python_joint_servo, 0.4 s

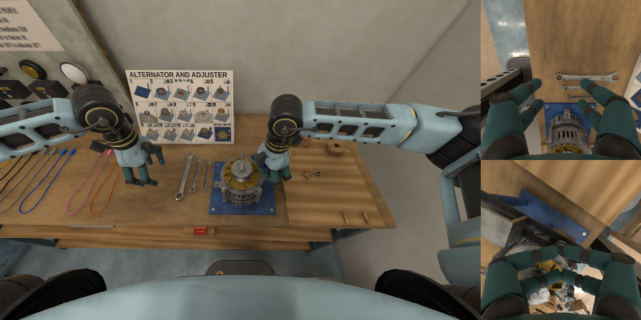R joints 91 38 -95 117 -90 85 48, 390 -84 134, -1 3 -100, -86 -51 0, 4, tips 19 -10 108, 19 10 108, -19 6 108, -19 -7 108. L joints 108 72 -108 128 -86 86 54, 379 259 164, 1 0 -100, 100 0 1, 55, tips 19 35 132, 19 -36 131, -19 -35 131, -19 35 131. Torso joints 740. Base. Head 0 54. Camera 125 1 578, 58 0 -81, 0 -100 0
right.servo_j([1.580, 0.664, -1.650, 2.036, -1.579, 1.477, 0.830])
right.gripper.move(0.004)
right.move_thumb(0.019, -0.010, 0.108)
right.move_index(0.019, 0.010, 0.108)
right.move_middle(-0.019, 0.006, 0.108)
right.move_ring(-0.019, -0.007, 0.108)
left.servo_j([1.885, 1.265, -1.877, 2.231, -1.507, 1.505, 0.946])
left.gripper.move(0.055)
left.move_thumb(0.019, 0.035, 0.132)
left.move_index(0.019, -0.036, 0.131)
left.move_middle(-0.019, -0.035, 0.131)
left.move_ring(-0.019, 0.035, 0.131)
torso.move(0.740)
base.move(0.000, 0.000, 0.000)
head.move(0.001, 0.950)

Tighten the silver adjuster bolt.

right.servo_j([1.577, 0.663, -1.651, 2.034, -1.580, 1.473, 0.834])
right.gripper.move(0.014)
right.move_thumb(0.019, -0.017, 0.108)
right.move_index(0.019, 0.016, 0.108)
right.move_middle(-0.019, 0.013, 0.108)
right.move_ring(-0.019, -0.013, 0.108)
left.move_thumb(0.019, 0.036, 0.131)
left.move_index(0.019, -0.035, 0.131)
left.move_ring(-0.019, 0.034, 0.131)
head.move(0.000, 0.950)
